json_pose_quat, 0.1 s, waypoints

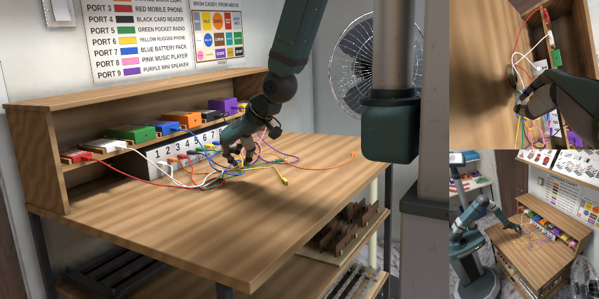R 117 584 835, 39 19 -90, -43 91 1, 5, tips 15 32 124, 16 60 125, 6 43 74. Base. Camera -647 7 1117, 75 61 -25, 61 -79 -8
{"arm": {"position": [0.117, 0.584, 0.835], "rotation": [0.217, -0.212, 0.951, 0.052], "gripper": 0.005, "thumb": [0.015, 0.032, 0.124], "index": [0.016, 0.060, 0.125], "middle": [0.006, 0.043, 0.074]}, "base": [0.000, 0.000, 0.000]}

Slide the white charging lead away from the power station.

{"arm": {"position": [0.111, 0.592, 0.815], "rotation": [0.224, -0.220, 0.948, 0.056], "index": [0.015, 0.061, 0.125], "middle": [0.006, 0.043, 0.073]}}
